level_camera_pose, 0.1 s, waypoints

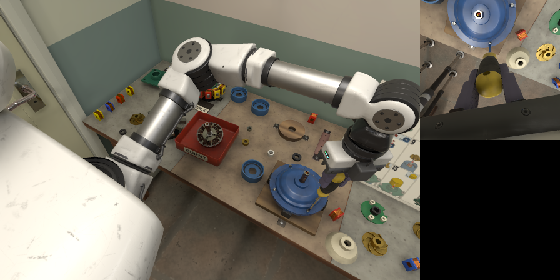R 273 469 264, -1 100 0, 100 1 8, 30. Base. Camera 1499, 0 77 63, 100 1 0
R568617316499600500600501508030 B500500500

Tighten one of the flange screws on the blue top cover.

R568619316499600500596501529020
